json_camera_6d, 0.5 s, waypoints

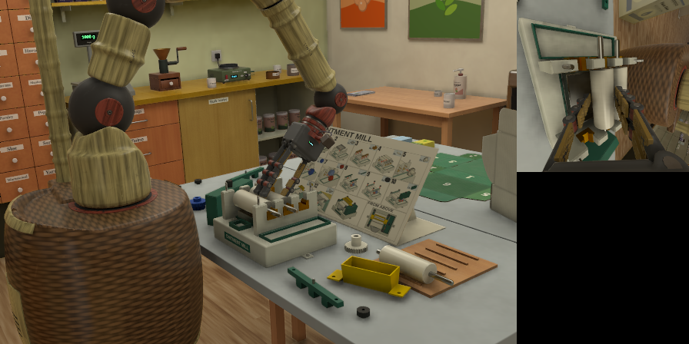R 33 53 1361, -52 84 -14, -65 -50 -57, 49. Base. Camera 1254, -6 -96 -28
{"arm": {"position": [0.033, 0.053, 1.361], "rotation": [0.551, 0.202, -0.810, -0.653, -0.500, -0.569], "gripper": 0.049}, "base": [0.000, 0.000, 0.000]}

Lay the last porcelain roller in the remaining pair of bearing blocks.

{"arm": {"position": [0.078, -0.005, 1.365], "rotation": [0.304, 0.059, -0.951, -0.828, -0.478, -0.295], "gripper": 0.055}, "base": [0.000, 0.000, 0.000]}
